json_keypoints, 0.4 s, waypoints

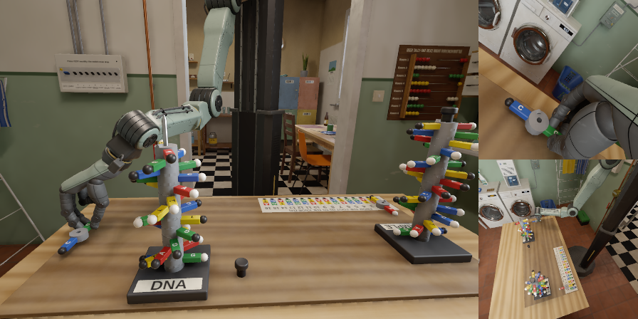R 640 147 38, 4 -3 -100, 74 -67 5, 8, tips 19 43 148, 30 70 149, 6 70 149, -13 49 74. Base. Camera 742 772 342, -68 -69 -26, -72 70 1
{"arm": {"points": [635.1, 151.3, 157.9, 629.4, 156.3, 37.3, 649.8, 137.9, 38.7], "thumb": [19.1, 43.4, 147.5], "index": [30.0, 70.3, 149.4], "middle": [5.8, 69.7, 148.9], "ring": [-13.4, 48.6, 74.4]}, "base": [0.0, 0.0, 0.000]}

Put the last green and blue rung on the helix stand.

{"arm": {"points": [635.7, 181.5, 234.4, 632.8, 183.8, 114.1, 649.1, 172.2, 115.1], "thumb": [21.2, 57.6, 142.6], "index": [29.3, 62.2, 146.7], "middle": [7.8, 63.0, 146.2], "ring": [-13.4, 49.7, 69.6]}}
